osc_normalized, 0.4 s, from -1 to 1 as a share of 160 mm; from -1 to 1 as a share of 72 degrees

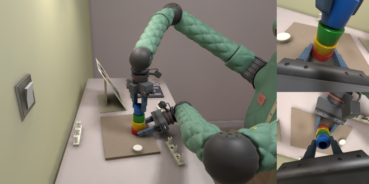R 721 1 136, 0 0 -100, -60 80 0, 42. L 719 1 28, 92 4 -38, 5 -100 0, 61. Camera 814 861 597, -9 -91 -41, -100 9 2

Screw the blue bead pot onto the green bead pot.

[-0.004, 0.004, -0.003, -0.004, -0.002, -0.664, 0.32, 0.000, 0.000, 0.000, 0.000, 0.000, 0.000, 0.00]
